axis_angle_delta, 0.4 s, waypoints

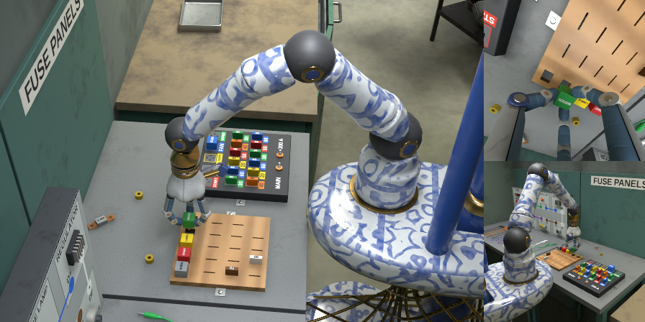R 497 140 64, -1 1 -100, -12 99 1, 25, tips 0 -19 145, 20 10 146, -19 10 146. Base. Camera 181 1155 1212, 14 -72 -68, -98 -20 1

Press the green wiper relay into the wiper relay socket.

position: 0.3 -4.9 3.8; rotation: -0.41 0.83 -0.38 0.1; gripper: 1.0; thumb: 0.0 1.1 -0.5; index: -1.8 -0.9 -0.9; middle: 1.8 -0.9 -0.9
base: 0.0 0.0 0.0
